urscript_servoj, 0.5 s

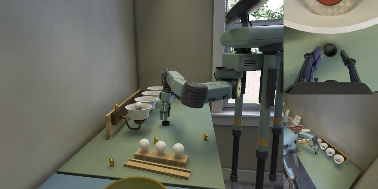R joints -53 94 77 140 84 91 121, 545 -106 57, 11 -6 -99, -47 -88 0, 60. Torso joints 610. Base. Camera 678 1121 454, 0 -98 -21, -100 1 -5
servoj([-0.9224, 1.6393, 1.3485, 2.4378, 1.4628, 1.5950, 2.1085])
rq_move(128)
set_torso([0.610])
set_base([0.000, 0.000, 0.0000])

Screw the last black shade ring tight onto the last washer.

servoj([-0.9273, 1.6254, 1.3836, 2.4456, 1.4979, 1.5822, 2.1093])
set_base([0.000, 0.000, 0.0001])
